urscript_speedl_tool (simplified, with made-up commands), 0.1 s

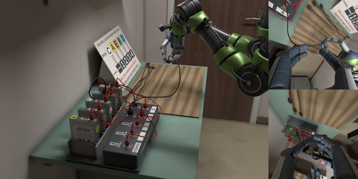R 157 464 1331, -33 76 -56, 93 37 -5, 12, tips 0 -16 146, 12 9 146, -12 17 147. L 169 384 1232, -6 94 34, -18 -34 92, 31, tips 0 25 145, 12 -23 147, -12 -24 146. Base. Camera 690, -1 43 90, 100 2 0

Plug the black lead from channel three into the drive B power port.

right: speedl(in_tool([-0.075, 0.010, -0.010, 0.16, -0.20, -0.08]), a=5)
right: rq_move(255)
right: set_thumb([0.000, 0.000, 0.000])
right: set_index([0.000, 0.000, 0.000])
right: set_middle([0.000, 0.000, 0.000])
left: speedl(in_tool([-0.054, 0.080, 0.025, -0.13, 0.17, 0.08]), a=5)
left: rq_move(191)
left: set_thumb([0.000, 0.000, 0.000])
left: set_index([0.000, 0.000, 0.000])
left: set_middle([0.000, 0.000, 0.000])
set_base([0.000, 0.000, 0.00])
